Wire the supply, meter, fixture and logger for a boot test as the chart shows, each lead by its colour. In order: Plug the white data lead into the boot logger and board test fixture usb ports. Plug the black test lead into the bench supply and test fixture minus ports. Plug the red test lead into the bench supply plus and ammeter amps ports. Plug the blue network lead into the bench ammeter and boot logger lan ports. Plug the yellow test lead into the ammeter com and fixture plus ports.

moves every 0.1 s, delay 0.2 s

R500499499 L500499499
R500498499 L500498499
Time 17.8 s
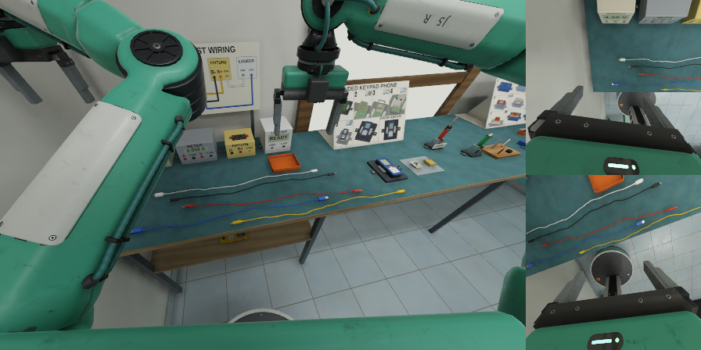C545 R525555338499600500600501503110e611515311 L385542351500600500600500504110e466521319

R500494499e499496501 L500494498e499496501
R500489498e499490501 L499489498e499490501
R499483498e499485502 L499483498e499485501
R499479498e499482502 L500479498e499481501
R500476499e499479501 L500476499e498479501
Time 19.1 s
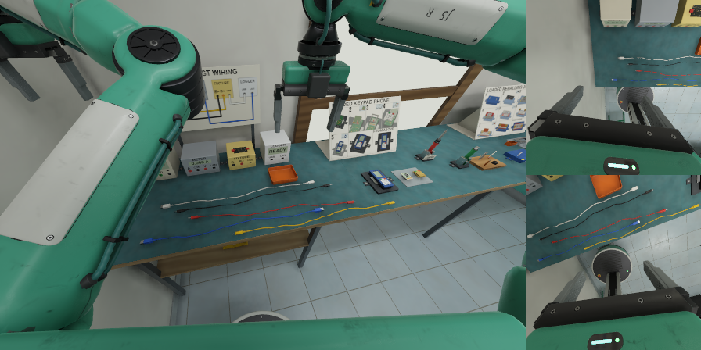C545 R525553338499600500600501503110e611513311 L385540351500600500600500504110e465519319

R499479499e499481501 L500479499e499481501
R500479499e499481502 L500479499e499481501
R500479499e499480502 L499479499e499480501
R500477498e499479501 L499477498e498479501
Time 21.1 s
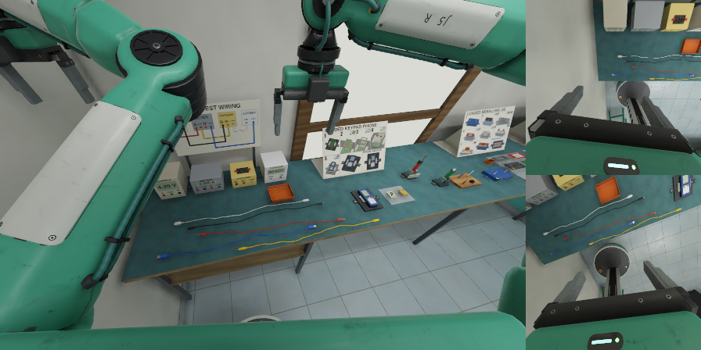C545 R525554338499600500600501503110e612515311 L385542351500600500600500504110e466521319

B509476515
B513465521
B517455526
B520448531
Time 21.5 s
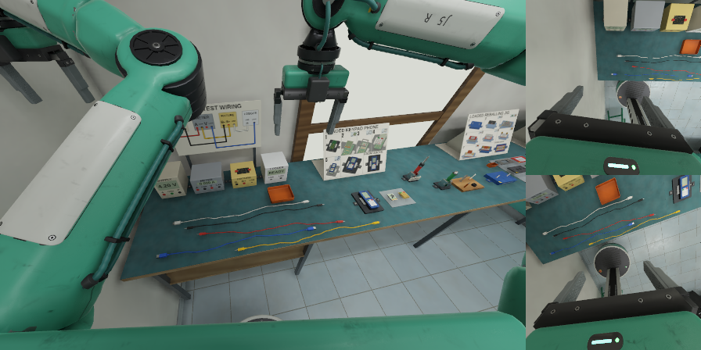C545 R525554339500600500600500503110e615515314 L385542352500600500600500504110e469521321

B522443535
B523439536
B523438537
R499499498 B523439537
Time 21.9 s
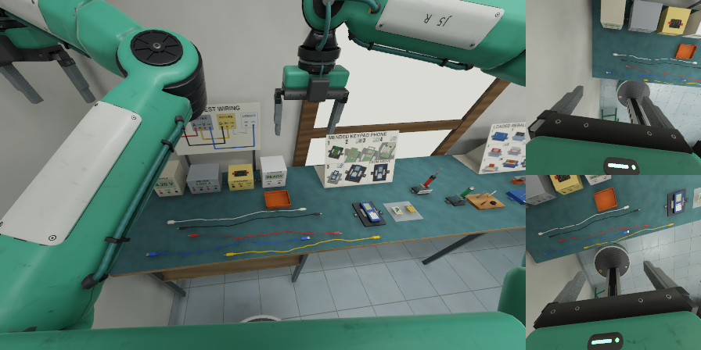C545 R525555339499600500600501503110e613515314 L385542352500600500600500504110e468521320

B521444534
B519449530
B516458525
B512467519
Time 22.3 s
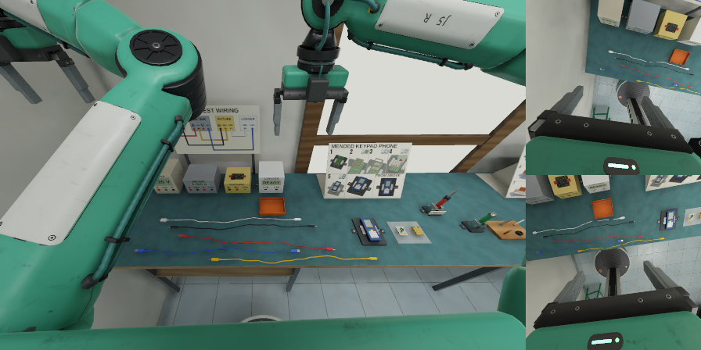C545 R525555338499600500600501503110e612515313 L385542351499600500600501504110e467521319

B508478513
B504490506
hold
hold
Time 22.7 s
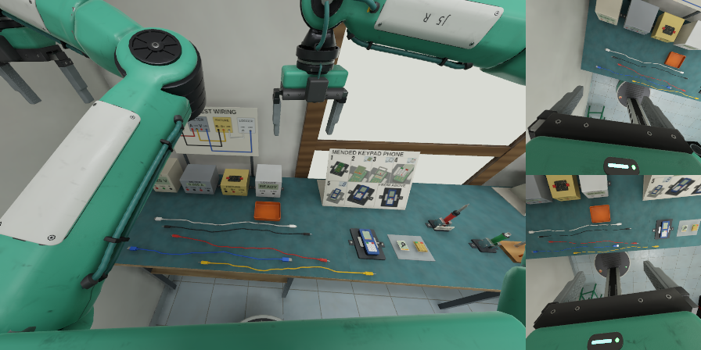C545 R524555338499600500600501503110e610515310 L384542351499600500600501504110e465521318

hold
hold
hold
hold
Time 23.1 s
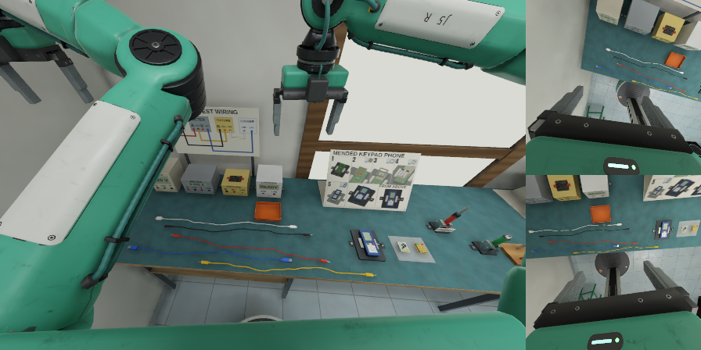C545 R525554338500600500600500503110e612515311 L385542351500600500600500504110e467521319

hold
hold
hold
L499500498
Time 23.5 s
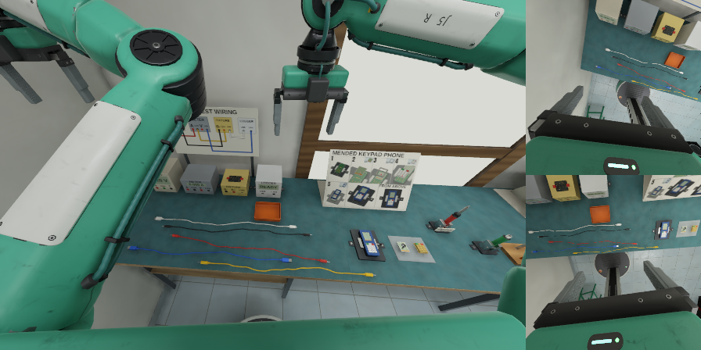C545 R525555338499600500600501503110e611515311 L385542351500600500600500504110e466521319

L497501498499499502500
L492502496498499504500
L487503494497498506500
L481504491496497508500
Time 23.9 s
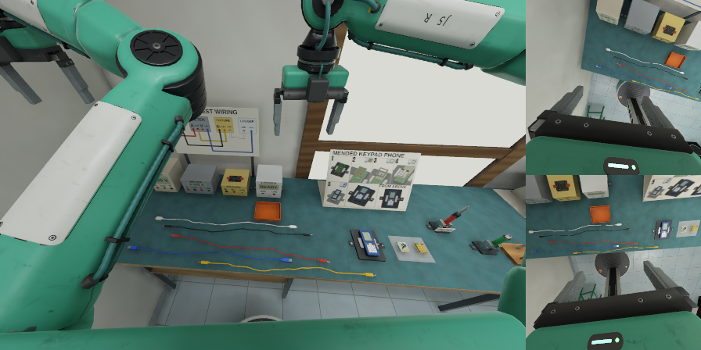C545 R525554338499600500600501503110e611515311 L384543351498600499600502505110e466522319

L476505489495497510500
L473505487493496512500
L470504485492496515500
L467501482490496517500
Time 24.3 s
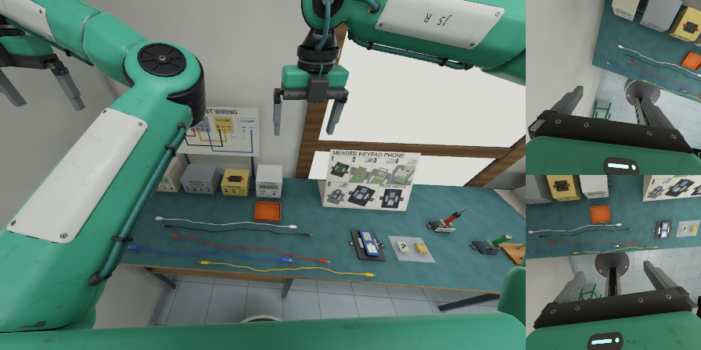C545 R525554338499600500600501503110e611515311 L375545348485599492598515508110e464527322

L464498479488496519500
L463494478486496521500
L463490476485497523500
L465484476483498525500
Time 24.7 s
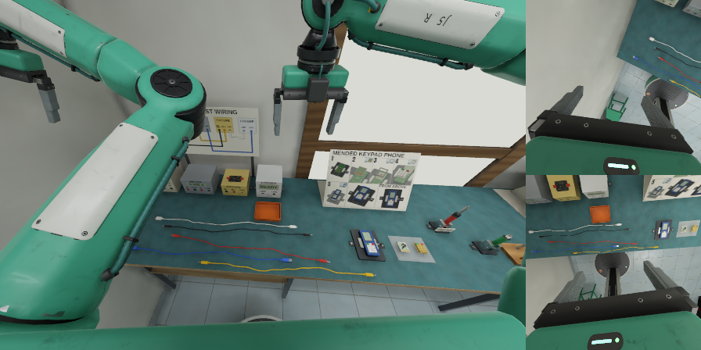C545 R525554338499600500600501503110e611515311 L361545340462589475590542510110e461538326

L468476477480498526500
L473469479478499527500
L478463483475500529500
L486458490473501529500
